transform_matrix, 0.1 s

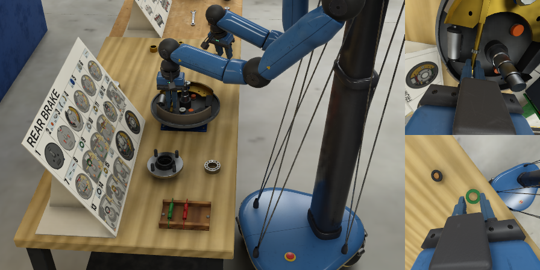R 257 -407 952, -24 -24 -94, -71 71 0, 34. L 521 -104 950, 0 0 -100, -97 26 0, 9. Base. Camera 677 1421 2038, -13 -77 -63, -98 18 -1
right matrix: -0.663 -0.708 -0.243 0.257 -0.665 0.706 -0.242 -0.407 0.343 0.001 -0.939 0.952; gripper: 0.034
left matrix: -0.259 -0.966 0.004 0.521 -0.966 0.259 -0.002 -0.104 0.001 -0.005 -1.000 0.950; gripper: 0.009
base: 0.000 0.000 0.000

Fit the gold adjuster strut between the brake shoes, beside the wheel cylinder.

left matrix: -0.259 -0.966 0.005 0.521 -0.966 0.259 -0.002 -0.104 0.001 -0.006 -1.000 0.948; gripper: 0.000
